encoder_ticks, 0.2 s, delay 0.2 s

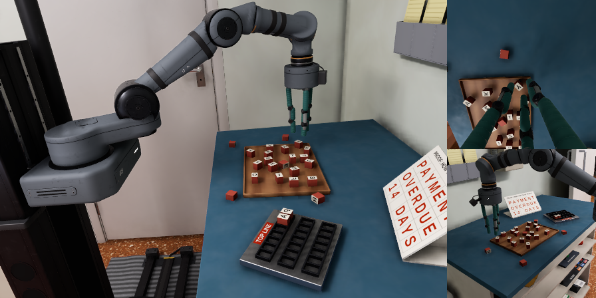R joints -27 7 51 54 -26 90 46, 650 234 66, 0 0 -100, 79 61 0, 34. Torso joints 696. Base. Camera 457 -711 424, -6 92 -39, 100 2 -9
1742,2129,2628,2662,1749,3069,2570,34,696,0,0,2048

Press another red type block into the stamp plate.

1741,2134,2634,2683,1764,3034,2568,34,696,0,0,2048
